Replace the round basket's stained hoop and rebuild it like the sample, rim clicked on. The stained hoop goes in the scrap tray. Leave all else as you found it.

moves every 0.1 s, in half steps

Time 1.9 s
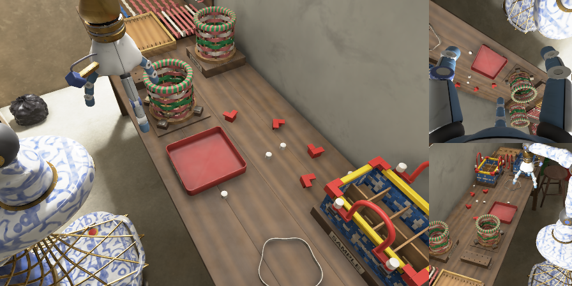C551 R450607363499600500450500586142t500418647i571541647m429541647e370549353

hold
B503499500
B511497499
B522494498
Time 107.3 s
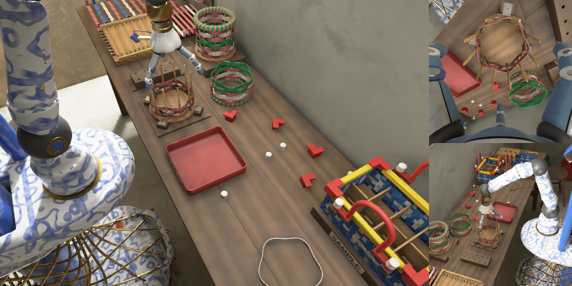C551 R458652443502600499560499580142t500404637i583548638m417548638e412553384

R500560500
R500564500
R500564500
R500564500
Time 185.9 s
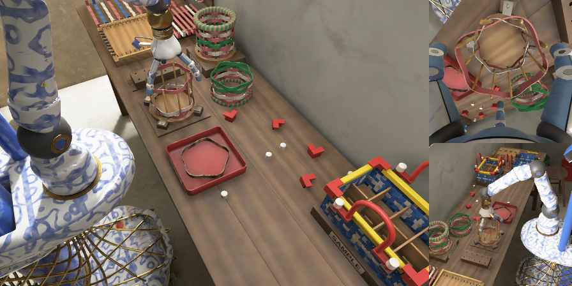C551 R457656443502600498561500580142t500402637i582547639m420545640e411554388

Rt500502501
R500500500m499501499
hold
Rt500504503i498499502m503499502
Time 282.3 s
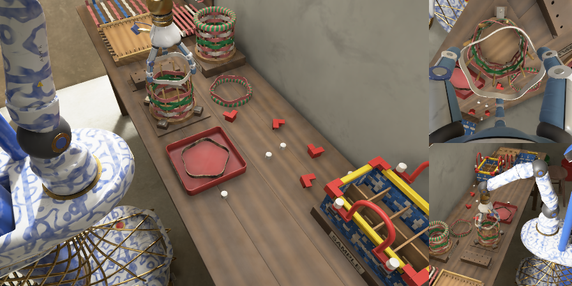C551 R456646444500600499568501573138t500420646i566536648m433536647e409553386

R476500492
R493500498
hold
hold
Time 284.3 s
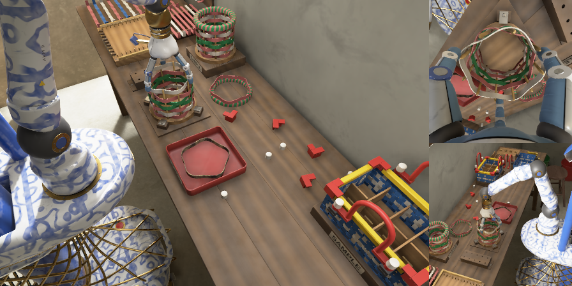C551 R454655443498600499568502573138t500420647i566537648m433536647e410554388

Rt500499500i501500500m499500500
Rt500499500i501501500m499501500
R503502500500498500500t500498500i501501500m499501500
R507500499502494496500t500498500i501501500m499501500
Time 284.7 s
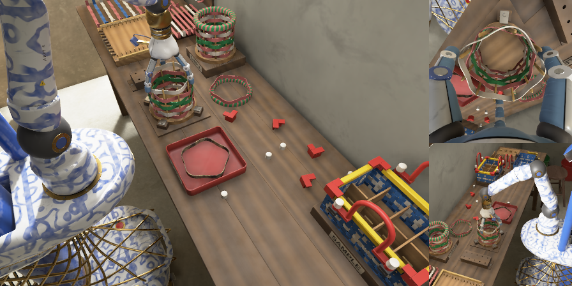C551 R455655443499600499567502574142t500417646i569538647m431537647e410554388

R511500498502490493500t500496499i504503499m496503499
R513500496500490492500t500490494i511507494m491507495
R511500498502490493500t500486490i516511488m488509491
R509500498500492494500t500490493m490508492
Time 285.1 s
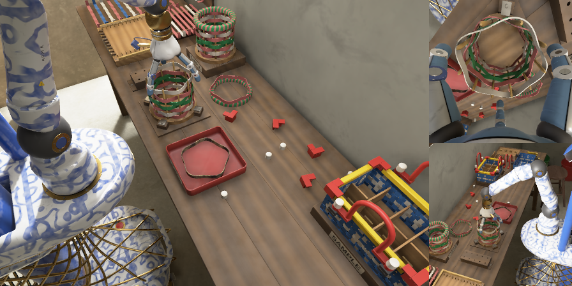C551 R457656443504600500562498579142t500408641i578544643m424543643e410553387

R504500499500496497500i506505495
Rt500500499i501501499
Rt500501500
hold
Rt500504503i497498502m502499501
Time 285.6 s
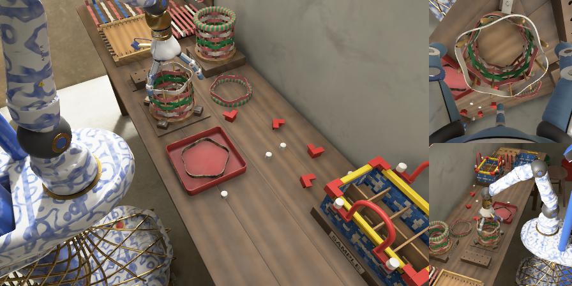C551 R458656443505600500560497580142t500404637i584548637m417548638e410553387

R500502500500500497500t500509506i492495506m507496505
R500502500499500496500t500511507i490494508m509495507
R500500500497500497500t500511507i490494507m508495507
Rt500508504i490494505m509495505
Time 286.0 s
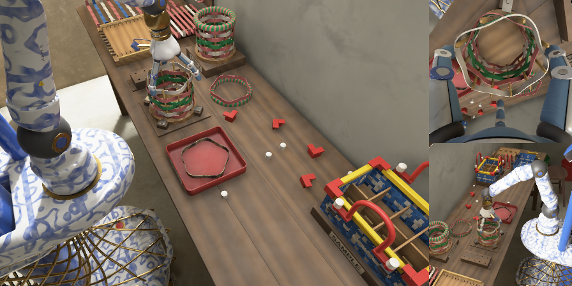C551 R458656443507600499560496580142t500415645i574543644m425543644e409553387

Rt500507502i489494503m510494503
Rt500494497i501500500m511494502
Ri503501499m509495500
Rm510494500
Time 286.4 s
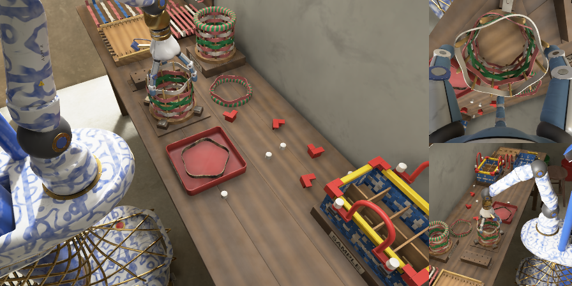C551 R458656443507600499560496580142t500411643i575543644m438536647e409553387

Ri502501499m510495500
Rm510494500
Rt500508504i498499501m501500500
Rt500523508i480488507m518489501
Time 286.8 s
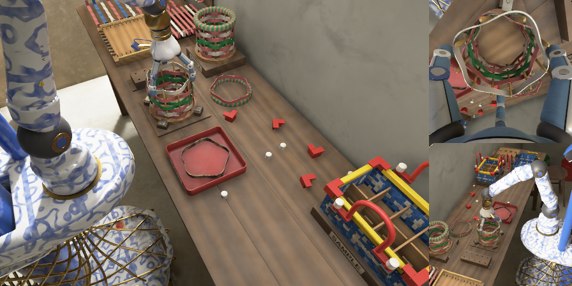C551 R458656443507600499560496580142t500413644i575543644m444533647e409553387

Rt500538509i459477508m536479496
Rt500546506i445468504m551470488
hold
Ri446466503m551472487
hold
Rm551473487
hold
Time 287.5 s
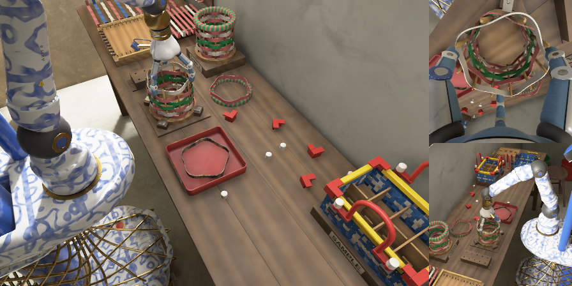C551 R458656442507600499560497580136t500419647i572544644m445531647e409553387

hold
R501500499498500504500
R503500497498500510500
R503502497
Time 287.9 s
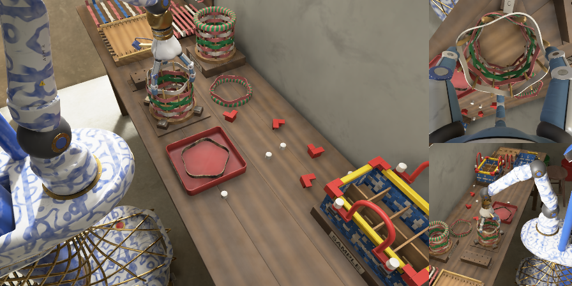C551 R458656442503600498560499580136t500419647i573544644m446532647e410554388

R500506497498500504500t500541504m552474487
R499510499
R499516499498500504500
R499520499
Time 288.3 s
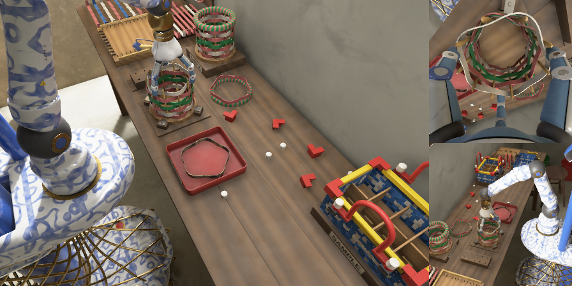C551 R458657442502600498560500580136t500420647i573544644m446533647e411554389

R499522499t500539505m552473487
R499522499500500506500
R500520500
R500518500i445466504m552475488
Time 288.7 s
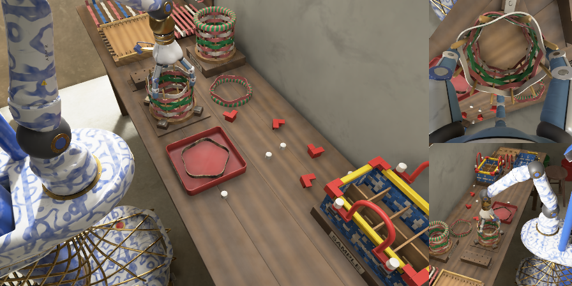C551 R458660442502600498560501580136t500420647i573544644m446532647e412555390

Rt500543505i446467504m548472489
R499514499500500506500
hold
R499512499
R499508499
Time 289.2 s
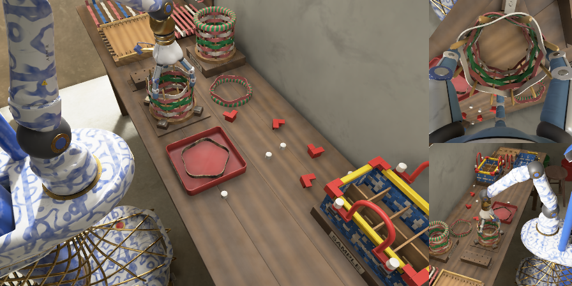C551 R458660442501600498560501580136t500420647i573545644m445531647e412555390

R499504499t500532505i459475507m538479495
Rt500510503i487492505m513492501
Rt500499500i501500500m500500501
Rt500499500i501500499m499500500
R501502499t500498500i501500499m499501500
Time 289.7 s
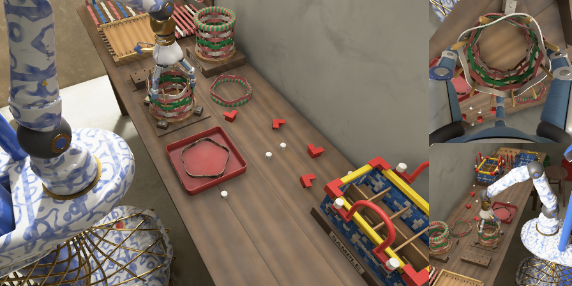C551 R458660442500600498560502580141t500418646i575546643m443532647e412555390

R501488499t500498500i501500499m499501500
R500472500t500495498i505502497m495504500
R500450500t500490494i512505491m483510498
R500438500t500486491i516507489m476514492
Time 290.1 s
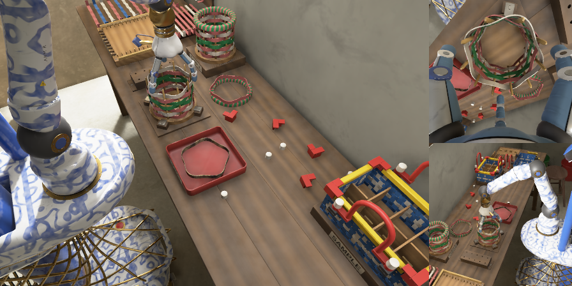C551 R458652442500600498560502580142t500411643i582549638m433538646e411554388

R499446499501500501500t500490493i512505492m480512491
R499462499504500502500t500496496i506502496
R501482499i500499500
Ri497498502
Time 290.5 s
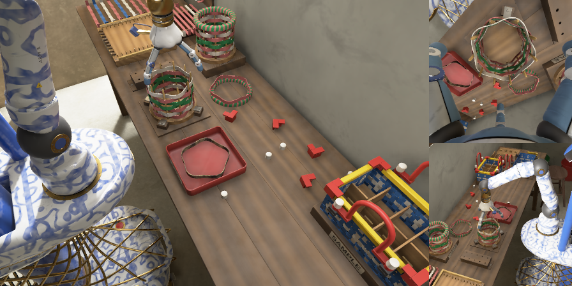C551 R458645442499600500560501580142t500404638i590552633m418547638e409552384

R500500500i496498502
Ri496498503
Ri496497504
Ri496498503
